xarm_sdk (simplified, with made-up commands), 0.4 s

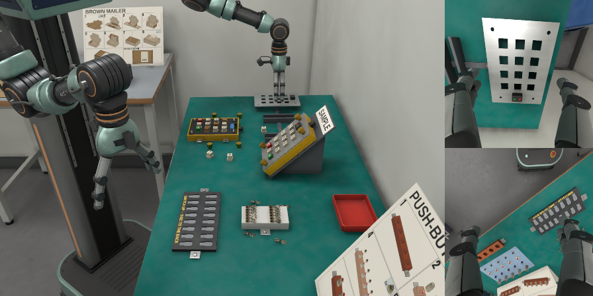R 476 -203 202, 0 0 -100, 0 100 0, 126, tips 0 -75 146, 12 74 147, -12 74 147. L 347 645 64, 0 0 -100, -57 82 0, 126, tips 0 74 145, 12 -73 146, -12 -73 146. Base. Camera 1030 -571 679, -53 66 -54, 80 61 -4
right.set_servo_cartesian([475.6, -203.3, 201.9, -179.9, -0.1, 180.0])
right.set_gripper_position(850)
right.move_thumb(0.0, -74.9, 145.6)
right.move_index(11.5, 73.6, 146.7)
right.move_middle(-11.5, 73.6, 146.7)
left.set_servo_cartesian([346.5, 644.6, 64.4, 180.0, 0.1, -145.5])
left.set_gripper_position(850)
left.move_thumb(0.0, 74.3, 145.2)
left.move_index(11.5, -73.2, 146.4)
left.move_middle(-11.5, -73.2, 146.4)
base.move(0.0, 0.0, 0.0)

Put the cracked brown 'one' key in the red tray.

right.set_servo_cartesian([475.9, -203.3, 201.7, -180.0, -0.1, 180.0])
left.set_servo_cartesian([339.2, 611.1, 64.9, 180.0, 0.1, -145.5])
left.set_gripper_position(709)
left.move_thumb(0.0, 61.1, 145.2)
left.move_index(11.5, -59.8, 146.5)
left.move_middle(-11.5, -59.8, 146.5)
base.move(-0.2, 0.1, 0.0)
